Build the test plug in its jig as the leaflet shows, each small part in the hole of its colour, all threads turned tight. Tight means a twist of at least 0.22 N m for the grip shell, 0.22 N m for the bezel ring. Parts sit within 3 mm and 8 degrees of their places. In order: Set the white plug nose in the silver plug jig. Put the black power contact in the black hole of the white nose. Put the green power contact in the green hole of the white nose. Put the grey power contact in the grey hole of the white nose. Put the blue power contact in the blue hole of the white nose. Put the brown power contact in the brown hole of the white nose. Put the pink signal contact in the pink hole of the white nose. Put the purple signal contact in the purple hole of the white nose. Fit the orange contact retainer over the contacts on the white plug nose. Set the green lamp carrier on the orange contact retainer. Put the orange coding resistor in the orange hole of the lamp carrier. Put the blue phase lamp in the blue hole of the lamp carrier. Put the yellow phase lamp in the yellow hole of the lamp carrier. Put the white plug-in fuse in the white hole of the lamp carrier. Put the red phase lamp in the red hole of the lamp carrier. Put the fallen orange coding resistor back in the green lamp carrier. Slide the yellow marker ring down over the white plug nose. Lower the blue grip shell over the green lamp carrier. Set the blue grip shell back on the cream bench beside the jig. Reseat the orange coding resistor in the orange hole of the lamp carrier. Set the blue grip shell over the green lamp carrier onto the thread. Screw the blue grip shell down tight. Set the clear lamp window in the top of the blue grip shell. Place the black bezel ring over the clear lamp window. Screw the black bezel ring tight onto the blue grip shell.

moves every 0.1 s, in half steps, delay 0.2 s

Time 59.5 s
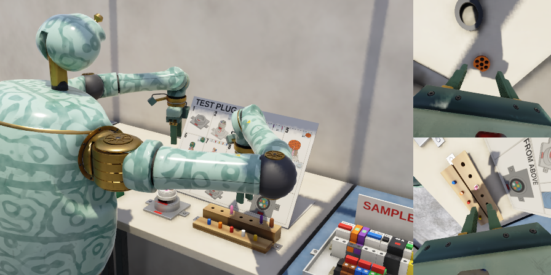C521 R533666550500600501581499559022e533612476 L476672673500600500516500599065e407618650

R541534477501516498500
R517542491
R504542499
R499526502
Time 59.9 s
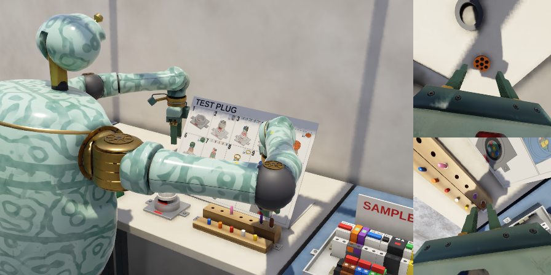C521 R546672543501600501590499544022e532614472 L476672673500600500516500599065e407618650

hold
R498498499500500500500
R498498499
hold
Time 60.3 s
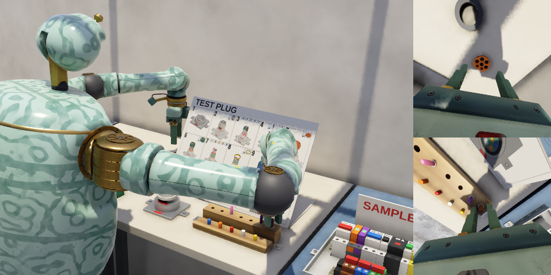C521 R547677543501600501590499544022e532616472 L476672673500600500516500599065e407618650

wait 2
R499498496
R498498493498500499486
hold
R499500498
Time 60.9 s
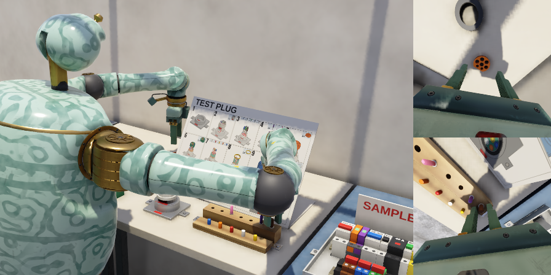C521 R547677543501600501590499544021e532616472 L476672673500600500516500599065e407618650

hold
R501496498500500500497
R499472498
R498444499
R498428499
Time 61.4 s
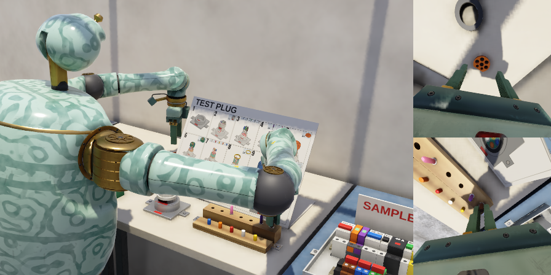C521 R547675542501600500590499544010e532615471 L476672673500600500516500599065e407618650

R496424501
R478436512
R455454524
R433472536
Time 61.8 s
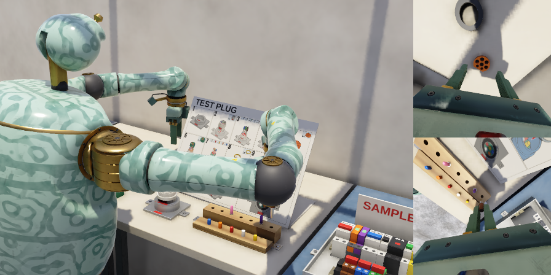C521 R544659543501600500590499544010e532609472 L476672673500600500516500599065e407618650

R417484546
R410488548
R408490547
R408490549
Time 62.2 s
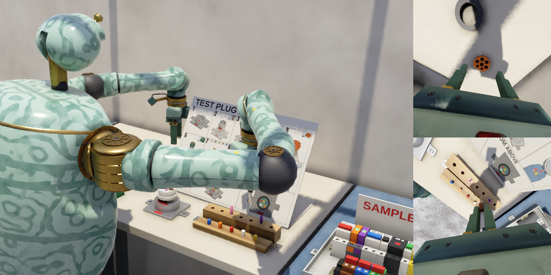C521 R527655553501600500590499544010e534608481 L476672673500600500516500599065e407618650

R409490550
R409488550
R410490548
R410490548
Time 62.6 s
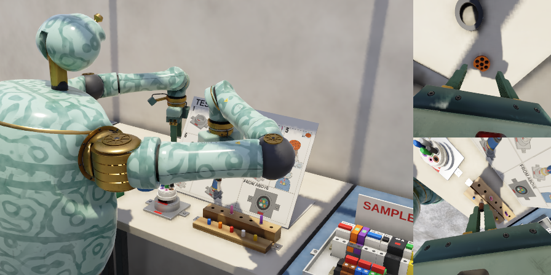C521 R507652564501600500590499544010e535607498 L476672673500600500516500599065e407618650

R412490548
R414490547
R422492543
R445508529
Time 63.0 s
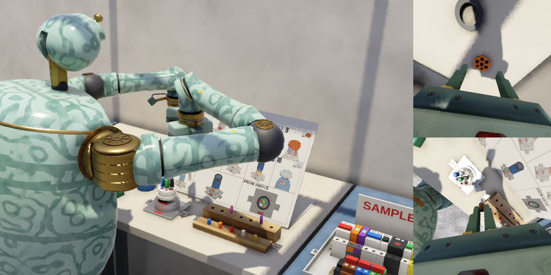C521 R487650575501600500590499544010e531606518 L476672673500600500516500599065e407618650

R471524514
R490534505503500503500
R498536501e500534500
R498532499e501530498
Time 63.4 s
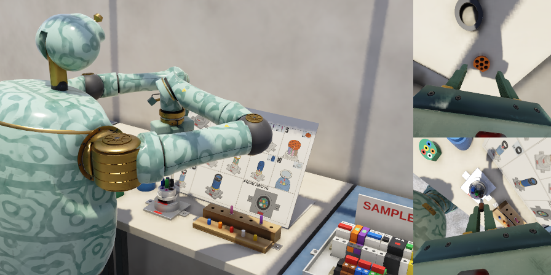C521 R479655579500600501590500544010e528610526 L476672673500600500516500599065e407618650

R498526499
R501516498
hold
hold
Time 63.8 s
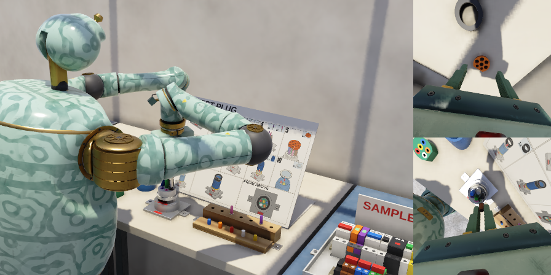C521 R479661579499600501590500544010e528615526 L476672673500600500516500599065e407618650

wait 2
R498502499499500498500
R497504497497500495500
R497506497
R498506499
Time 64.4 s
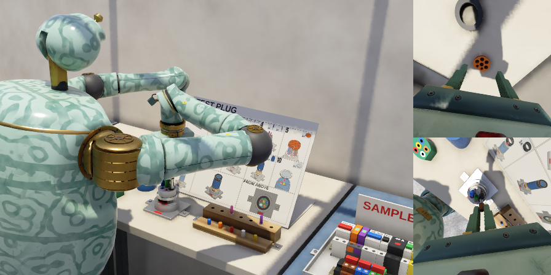C521 R479661579501600501590499544010e527614526 L476672673500600500516500599065e407618650

R498504499498500499500
hold
hold
hold
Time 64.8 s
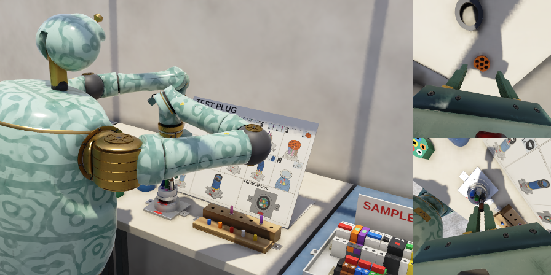C521 R478662579502600499590499544010e527614527 L476672673500600500516500599065e407618650

R501514498
R501528498
R500532500
R500528500
